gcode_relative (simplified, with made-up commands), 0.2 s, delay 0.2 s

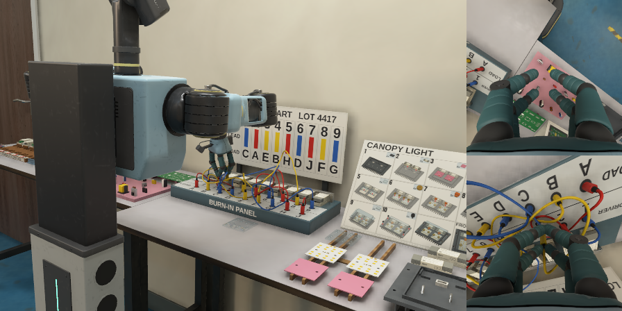R 537 60 115, 22 -1 -98, 34 94 7, 0, tips 19 -4 131, 19 6 132, -19 7 132, -19 -9 131. L 361 348 234, -18 -12 -98, -58 82 0, 16, tips 19 16 131, 19 -16 131, -19 -17 131, -19 16 131. Base. Camera -656 -821 504, 80 56 -22, 58 -81 3

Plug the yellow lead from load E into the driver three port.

T1 G91 G1 X6.4 Y-2.4 Z-5.3 A0.0 B0.0 C0.0 S0.5
T2 G91 G1 X0.0 Y0.0 Z0.0 A0.0 B0.0 C0.0 S16.2
